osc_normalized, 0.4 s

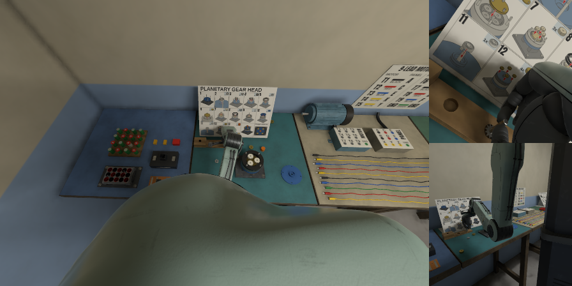R 527 -243 910, 3 -2 -100, 93 -37 4, 0, tips 22 43 128, 25 66 130, 8 52 89, -14 48 79. Base. Camera 93 -22 1712, 48 -17 -86, -33 -94 0

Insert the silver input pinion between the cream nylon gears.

[0.000, 0.000, 0.018, 0.000, 0.000, 0.000, 1.00, 0.004, 0.029, -0.005, 0.008, -0.027, -0.014, 0.000, 0.001, -0.032, 0.000, 0.002, -0.027, 0.000, 0.000, 0.000]
